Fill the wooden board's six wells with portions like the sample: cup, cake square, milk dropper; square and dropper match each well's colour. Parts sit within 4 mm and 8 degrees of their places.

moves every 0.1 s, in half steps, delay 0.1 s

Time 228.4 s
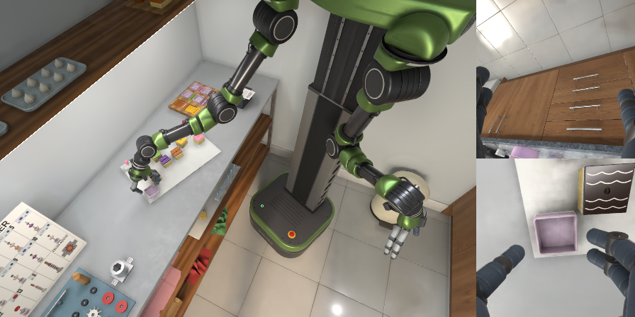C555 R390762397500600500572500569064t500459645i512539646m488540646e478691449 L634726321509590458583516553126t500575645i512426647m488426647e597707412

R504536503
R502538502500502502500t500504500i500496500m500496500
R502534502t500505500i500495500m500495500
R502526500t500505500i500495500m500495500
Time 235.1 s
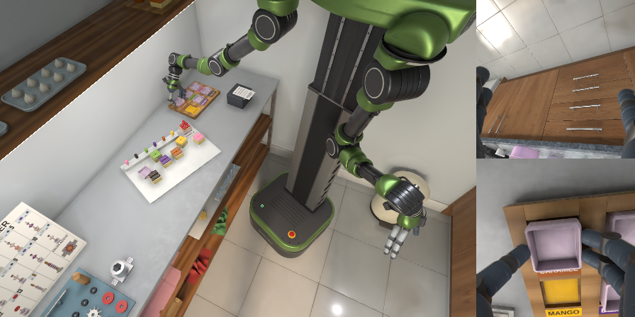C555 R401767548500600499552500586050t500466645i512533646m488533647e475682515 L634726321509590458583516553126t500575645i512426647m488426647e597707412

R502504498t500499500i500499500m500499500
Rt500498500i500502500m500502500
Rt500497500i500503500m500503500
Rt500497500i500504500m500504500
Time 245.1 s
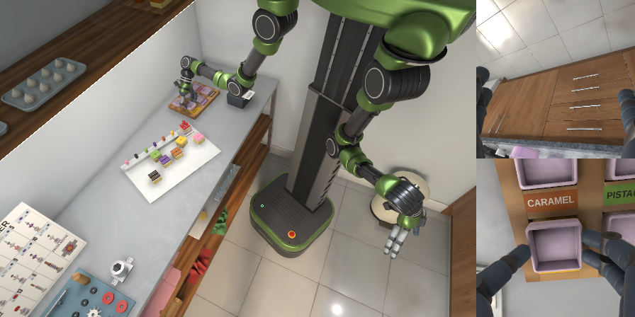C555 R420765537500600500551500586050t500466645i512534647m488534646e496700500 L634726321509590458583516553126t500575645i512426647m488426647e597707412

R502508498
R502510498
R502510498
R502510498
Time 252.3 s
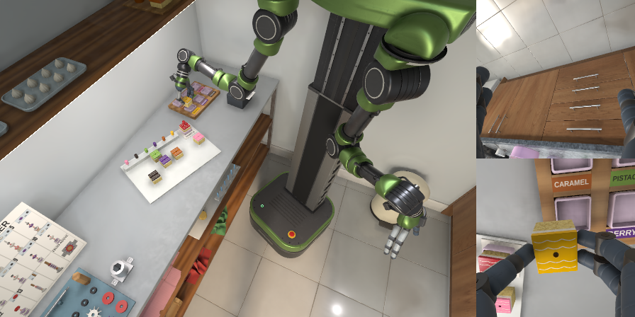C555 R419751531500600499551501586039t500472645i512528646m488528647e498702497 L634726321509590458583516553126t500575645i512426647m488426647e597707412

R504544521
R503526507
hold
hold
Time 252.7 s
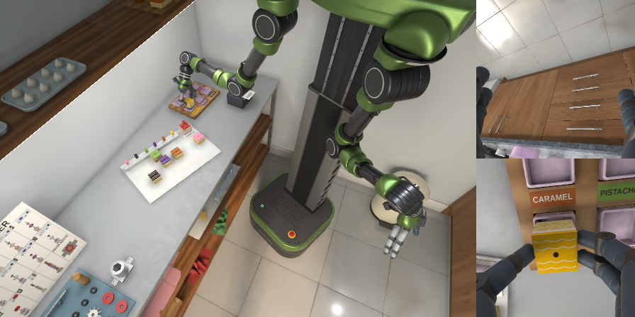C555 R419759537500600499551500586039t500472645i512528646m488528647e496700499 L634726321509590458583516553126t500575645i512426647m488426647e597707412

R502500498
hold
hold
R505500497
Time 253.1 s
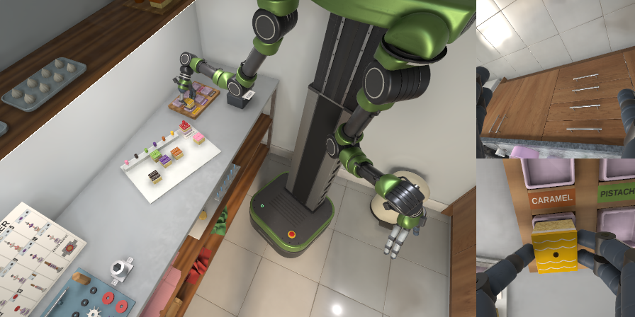C555 R419759537500600500551500586039t500472645i512528646m488528647e496700499 L634726321509590458583516553126t500575645i512426647m488426647e597707412

R507504497
R507506497
R504508499
R502510498
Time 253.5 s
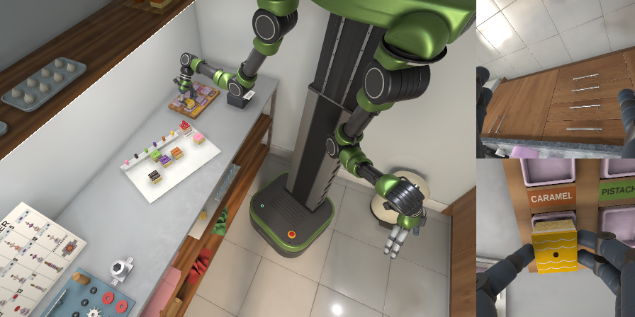C555 R420760537500600500551500586039t500472645i512528646m488528647e497701499 L634726321509590458583516553126t500575645i512426647m488426647e597707412

R502512500
R502510500
R502510500
R502510498
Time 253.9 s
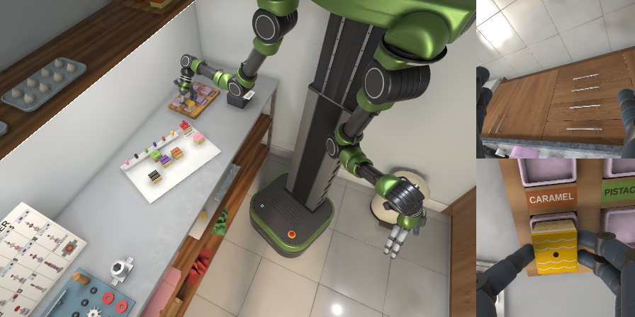C555 R420763537500600500551500586039t500472645i512528646m488528647e497701499 L634726321509590458583516553126t500575645i512426647m488426647e597707412

R502510498
R502510498
R502510500t500502500i500498500
Rt500501500i500499500m500499500
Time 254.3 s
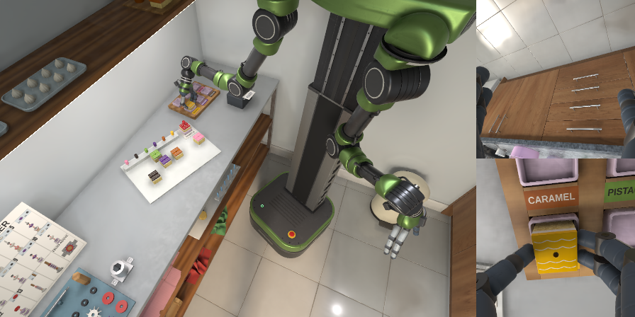C555 R420765537500600500551500586039t500472645i512528646m488528647e497701499 L634726321509590458583516553126t500575645i512426647m488426647e597707412

Rt500499500i500501500m500501500
Rt500498500i500503500m500503500
Rt500496500i500504500m500504500
Rt500495500i500505500m500505500
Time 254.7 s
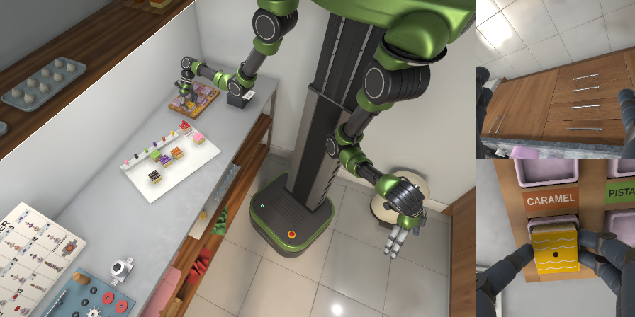C555 R420766537500600500551500586042t500470645i512530646m488530647e497701499 L634726321509590458583516553126t500575645i512426647m488426647e597707412

Rt500495500m500504500
Rm500503500
hold
hold
hold
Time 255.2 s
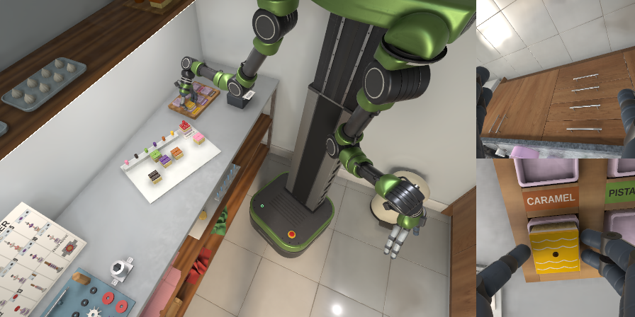C555 R420766537500600500551500586052t500465645i512534646m488534647e497701499 L634726321509590458583516553126t500575645i512426647m488426647e597707412

hold
R500478498
R499456494t500498500i500502500m500501500
R490436469
R479434439502502502500
R467446406503506505500m500501500
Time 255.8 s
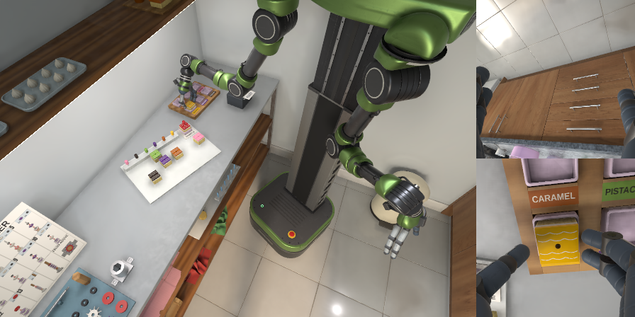C555 R419760536500600500551500586054t500464645i512535646m488535647e497701498 L634726321509590458583516553126t500575645i512426647m488426647e597707412

R461464387503510505500
R456478378505512507500
R455490373504512509500
R455494373504512509500
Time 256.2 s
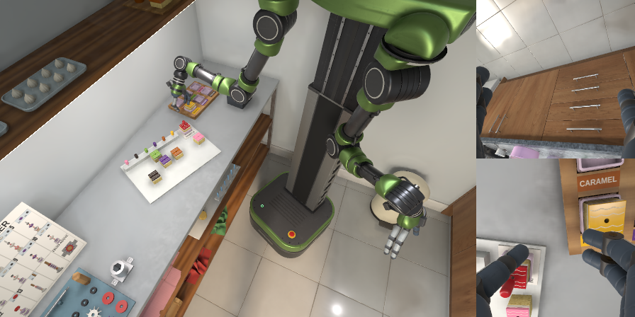C555 R413753518498600502555499583055t500463645i512535646m488535646e499703490 L634726321509590458583516553126t500575645i512426647m488426647e597707412

R455498373504512509500
R455498373504512509500
R455500373506514509500
R455500373506514509500
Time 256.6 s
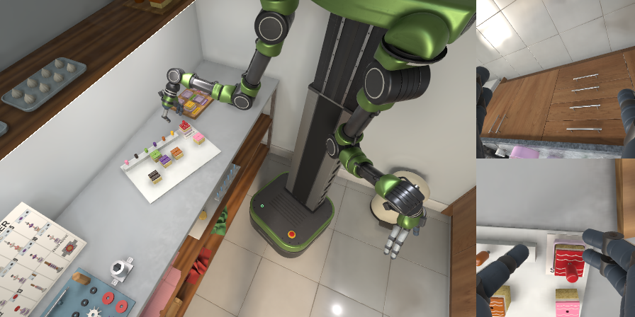C555 R405752497493600506561500579055t500463645i512535646m488535646e501705483 L634726321509590458583516553126t500575645i512426647m488426647e597707412

R455502373506514509500
R455504375506512509500
R455506375506512509500
R457510382505510507500
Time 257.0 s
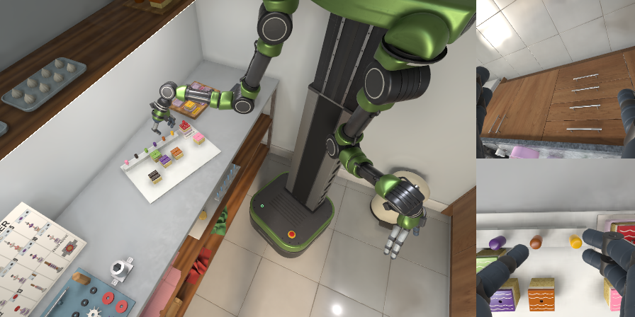C555 R396753475489599511568499574055t500463645i512535646m488535646e500705477 L634726321509590458583516553126t500575645i512426647m488426647e597707412

R460516389503510507500
R467522406
R472526421501504504500
R483530448
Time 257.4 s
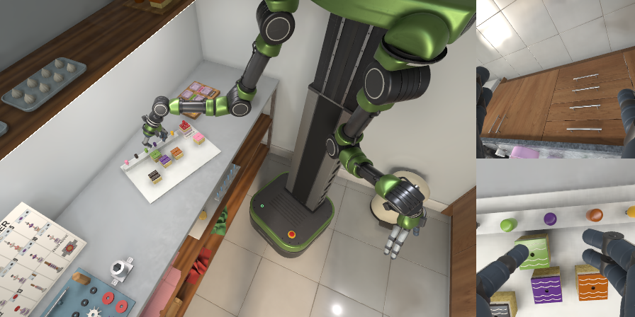C555 R389756456486598514572500570055t500463645i512535646m488535646e494703471 L634726321509590458583516553126t500575645i512426647m488426647e597707412

R490530468
R497520485
R499508496
hold
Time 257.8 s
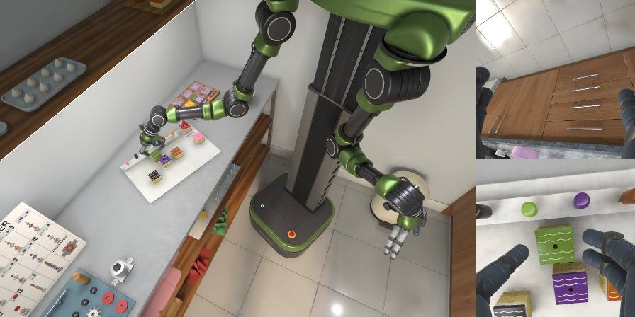C555 R386761448486598515572500569055t500463645i512535646m488535646e491702468 L634726321509590458583516553126t500575645i512426647m488426647e597707412

hold
R504510501500496500500
R506520499500494500500
R506530499500494500500
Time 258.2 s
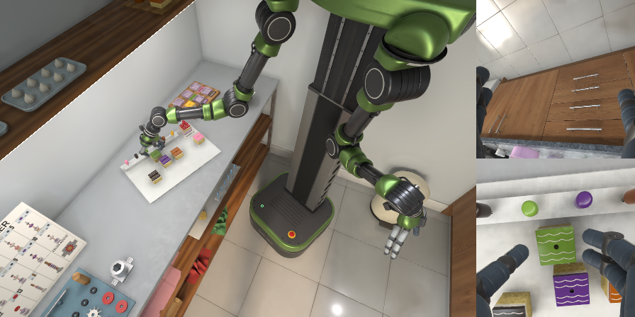C555 R386762448485598515571500570055t500463645i512535646m488535646e491702468 L634726321509590458583516553126t500575645i512426647m488426647e597707412

R506532499t500504500i500496500m500496500
R504528501t500510500i500490500m500495500
R502520500t500505500i500495500m500495500
R502510500t500505500i500495500m500495500
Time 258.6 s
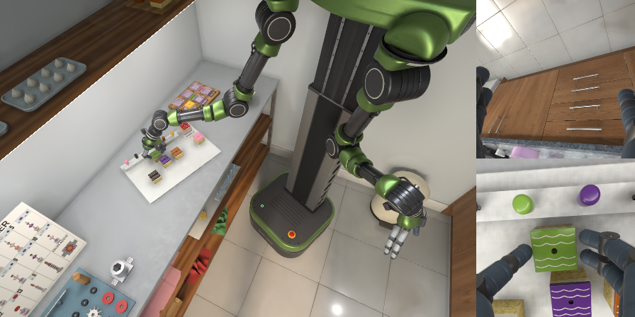C555 R387767448485598515570500571045t500469645i512530646m488532647e491702468 L634726321509590458583516553126t500575645i512426647m488426647e597707412

Rt500499500i500501500m500495500
Rt500501500i500500501m500499500
Rt500503500i500498500m500499500
Rt500504499
R502496500t500504499i500497499m500498499
R502478502
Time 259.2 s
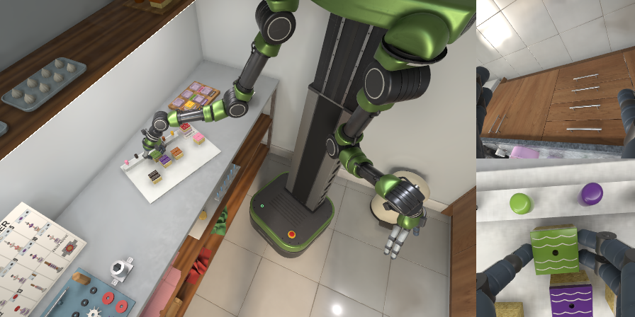C555 R387768448485598514570500571042t500470645i512529647m488529647e491702468 L634726321509590458583516553126t500575645i512426647m488426647e597707412

R501454504m500497500
R503422515
R507404528500498500500
R513406560500496500500
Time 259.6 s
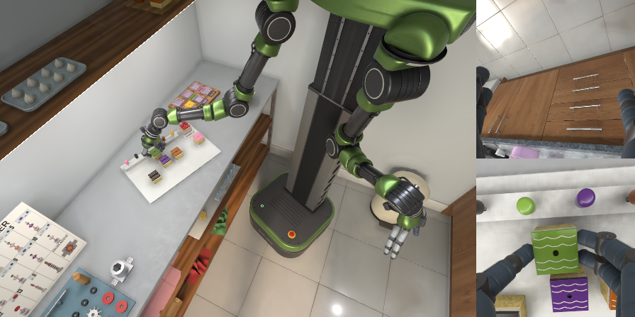C555 R387762449485598514570500571041t500471645i512529646m488529647e492702468 L634726321509590458583516553126t500575645i512426647m488426647e597707412

R520422587500494500500
R527452613500494500500
R529476626500492500500
R530494630500492498500
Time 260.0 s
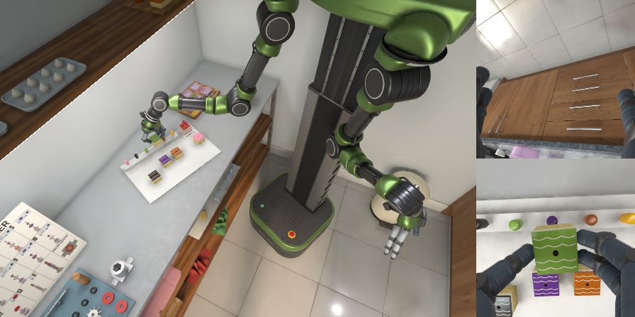C555 R389748461484598514568501573040t500471645i512528646m488528647e496704473 L634726321509590458583516553126t500575645i512426647m488426647e597707412

R528498632500492498500
R530498632500492500500
R530500632500492500500
R532498630500492500500
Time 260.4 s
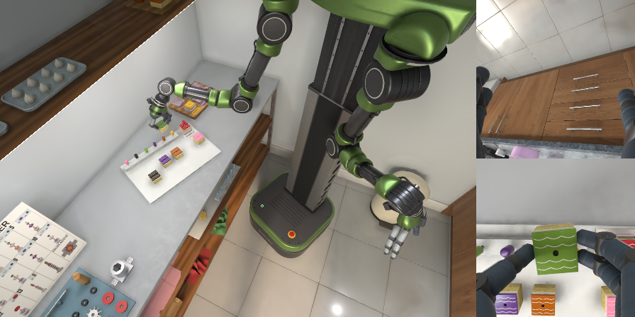C555 R394748484484598513564500577040t500471645i512528646m488528647e499705479 L634726321509590458583516553126t500575645i512426647m488426647e597707412

R530498630502492500500
R530498632502492500500
R530498632502492500500
R530498632500492498500
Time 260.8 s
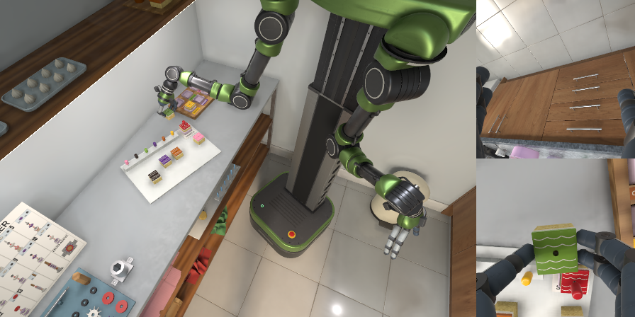C555 R399748506483598512560501580040t500472645i512528646m488528647e500704485 L634726321509590458583516553126t500575645i512426647m488426647e597707412

R530498632500492498500
R530502632500492500500
R530504632500492500500
R532506630500492500500
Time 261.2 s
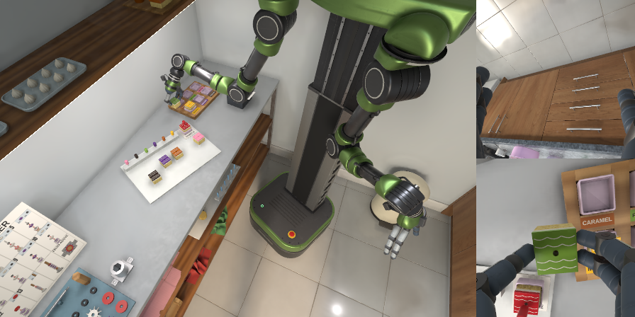C555 R404748529483598511556500583039t500472645i512528646m488528647e497702493 L634726321509590458583516553126t500575645i512426647m488426647e597707412

R530508630502492500500
R529514624502494500500
R527520613
R522526596500498500500
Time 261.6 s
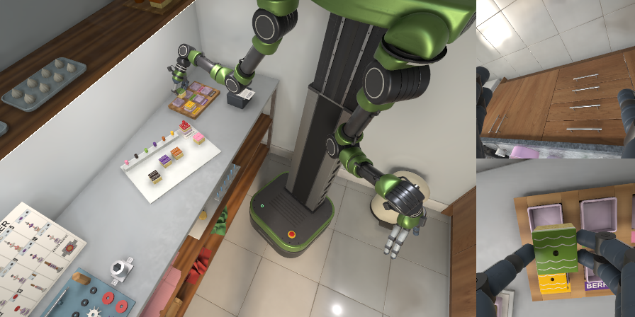C555 R408750551482598510552500585039t500472645i512528646m488528647e493698504 L634726321509590458583516553126t500575645i512426647m488426647e597707412

R518532575
R513534549
R509532526
R506522509
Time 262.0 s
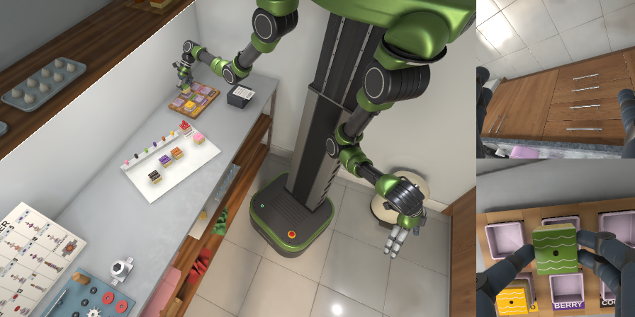C555 R411756565482598510552501586039t500472645i512528646m488528647e490693513 L634726321509590458583516553126t500575645i512426647m488426647e597707412

hold
hold
hold
hold
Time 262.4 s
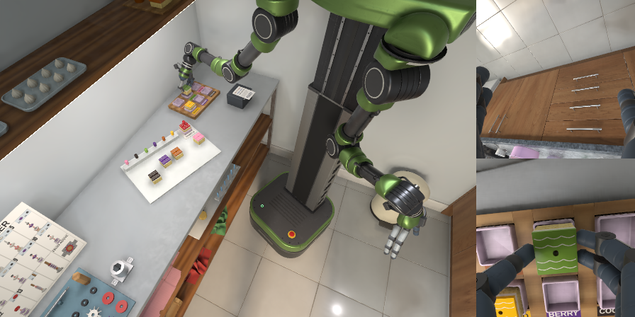C555 R412759566482598510552500586039t500472645i512528646m488528647e490692514 L634726321509590458583516553126t500575645i512426647m488426647e597707412

hold
hold
R500496498
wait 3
R502498498
R502500498500500498500
R502504498
R502508498
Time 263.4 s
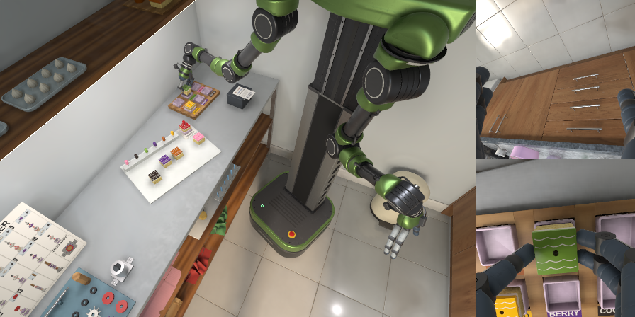C555 R412759566482598510552500586039t500472645i512528646m488528647e490692514 L634726321509590458583516553126t500575645i512426647m488426647e597707412

R502510498500500498500
R502510498
R502510500
R502510500
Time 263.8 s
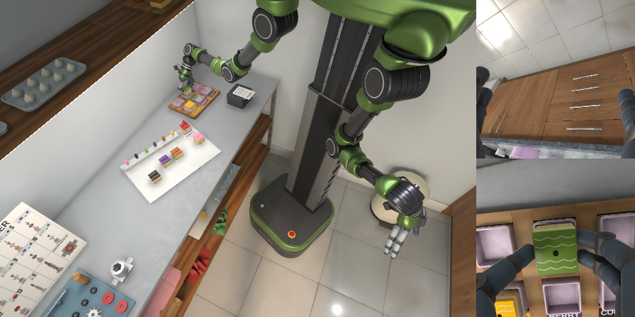C555 R412761566484598510552499586039t500472645i512528646m488528647e489691514 L634726321509590458583516553126t500575645i512426647m488426647e597707412

R502510500
R502510498
R502510498
R502510498
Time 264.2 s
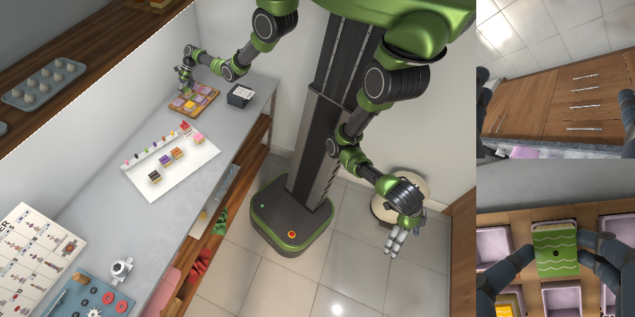C555 R412763566484598510552499586039t500472645i512528646m488528647e489691515 L634726321509590458583516553126t500575645i512426647m488426647e597707412

R502510500t500502500m500498499
Rt500501500i500499500m500499500
Rt500499500i500501500m500501500
R502498498t500498500i500503500m500503500
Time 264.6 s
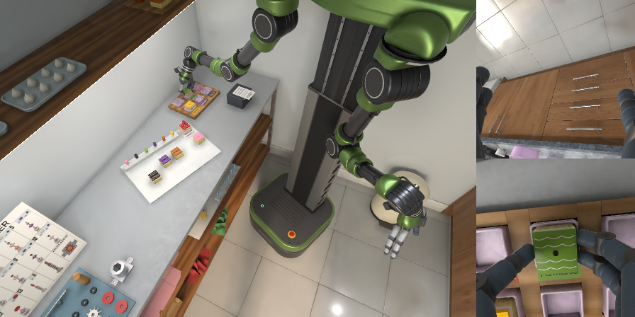C555 R412765566484598510552499586039t500472645i512528646m488528647e489691515 L634726321509590458583516553126t500575645i512426647m488426647e597707412

Rt500496500i500504500m500504500
Rt500495500i500505500m500505500
Rm500505500
Rt500497500m500503500
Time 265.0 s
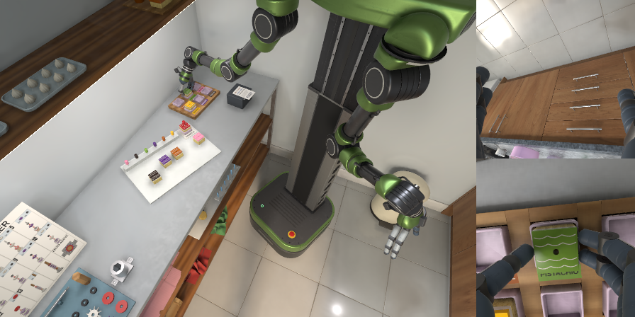C555 R412765566484598511552499586047t500468645i512532646m488532647e489691515 L634726321509590458583516553126t500575645i512426647m488426647e597707412

hold
hold
hold
R502476498
R502454490500498500500t500498501i500502501m500501500
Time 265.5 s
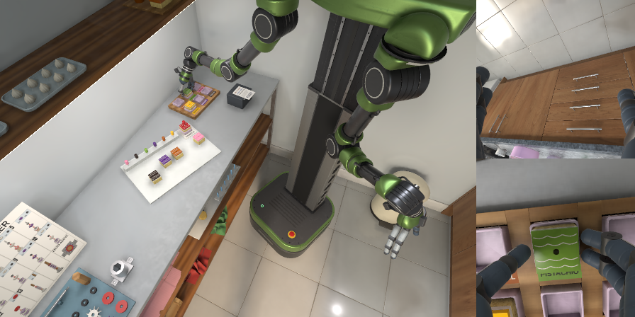C555 R412765566484598510552499586052t500465645i512534646m488534647e489691515 L634726321509590458583516553126t500575645i512426647m488426647e597707412

R498438457500494500500
R493440419500488500500t500499500i500501500
R489452386498480498500
R488466369498470498500
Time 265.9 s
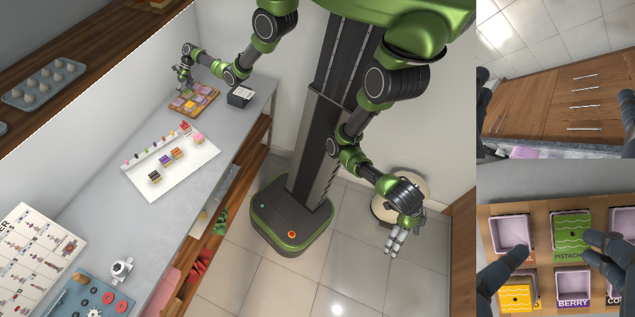C555 R411756558483598510548499588054t500464646i512535647m488535647e491694510 L634726321509590458583516553126t500575645i512426647m488426647e597707412

R488480361497460495500
R488486359497452495500
R488490359499448496500
R488494359500448498500
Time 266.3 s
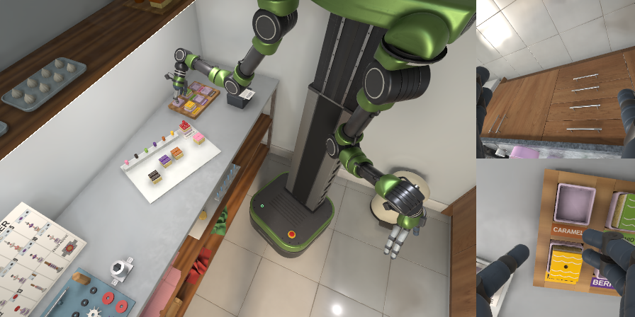C555 R409752534484599505526499596054t500464645i512535646m488535647e493699500 L634726321509590458583516553126t500575645i512426647m488426647e597707412

R490496360502448500500
R490498360502448502500
R490498360504448503500
R488498359503448505500
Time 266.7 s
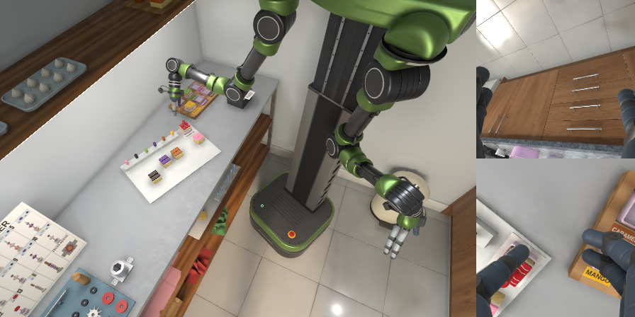C555 R406752510483599502496497600054t500464645i512535646m488535647e493701492 L634726321509590458583516553126t500575645i512426647m488426647e597707412

R488498359505448507500
R490498360505448507500
R490498360505448505500
R488500359504450501500
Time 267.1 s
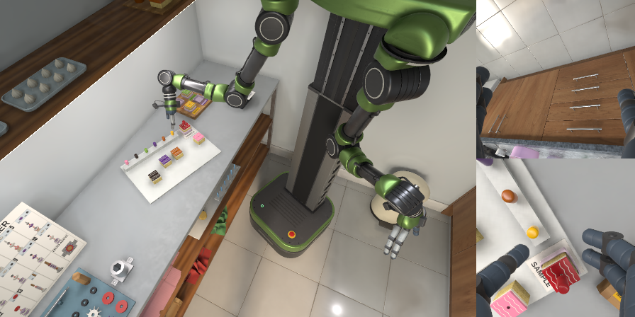C555 R404752486480598500466493594054t500464645i512535646m488535647e493702484 L634726321509590458583516553126t500575645i512426647m488426647e597707412

R488504359504450499500
R488508361505452497500
R489514366503458496500
R487516373503468494500
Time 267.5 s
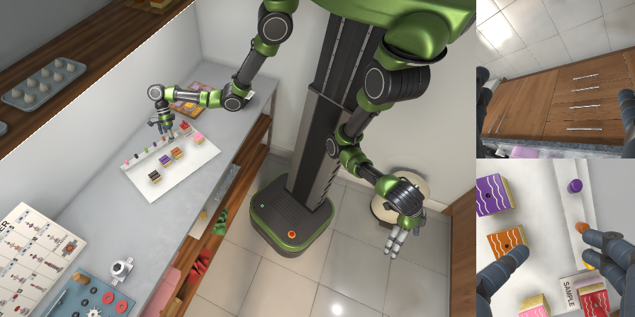C555 R401753462481598497440491579054t500464645i512535646m488535647e488701477 L634726321509590458583516553126t500575645i512426647m488426647e597707412

R490524390503480482500
R491528411505488472500
R494532438506494471500
R497530463504496478500
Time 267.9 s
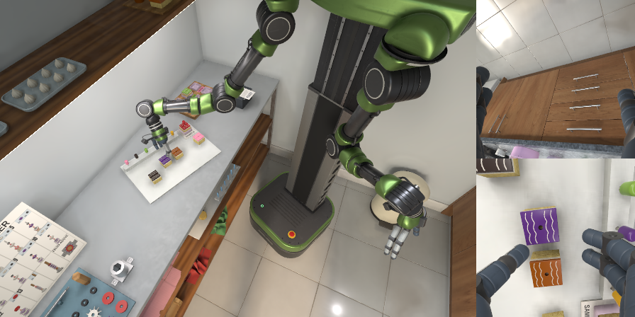C555 R400757444492600498430496571054t500464645i512535646m488535647e479695469 L634726321509590458583516553126t500575645i512426647m488426647e597707412

R499520482502498488500
hold
R502500500
hold
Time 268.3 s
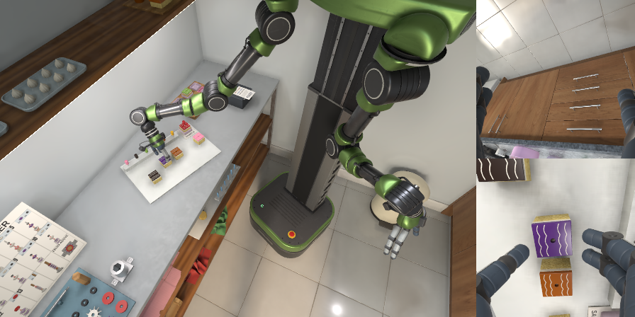C555 R399761440500600500429500570054t500464645i512535646m488535647e471689466 L634726321509590458583516553126t500575645i512426647m488426647e597707412

hold
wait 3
R502500502
hold
hold
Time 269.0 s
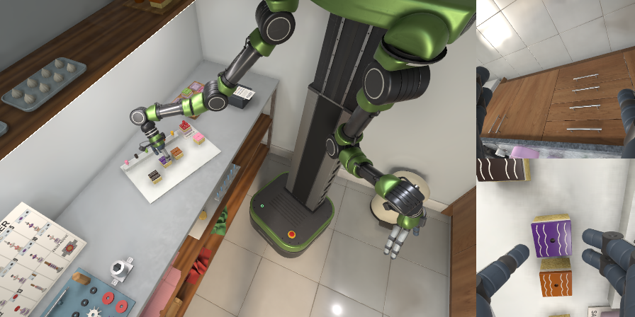C555 R399761440500600500429500570054t500464645i512535646m488535647e471689466 L634726321509590458583516553126t500575645i512426647m488426647e597707412

hold
R505508497
R505518495500502500500
R505528495
R502530498t500504500i500496500m500496500
